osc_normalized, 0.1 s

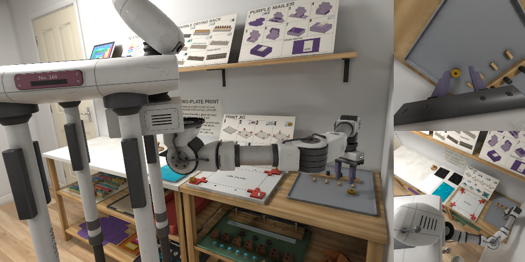R 862 128 872, -1 0 -100, -35 94 0, 44. Base. Camera 238 -739 1326, 5 97 -23, 99 -7 -7

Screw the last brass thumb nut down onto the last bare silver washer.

[0.046, -0.015, -0.020, -0.003, 0.000, 0.006, 0.20, 0.000, 0.000, 0.000]
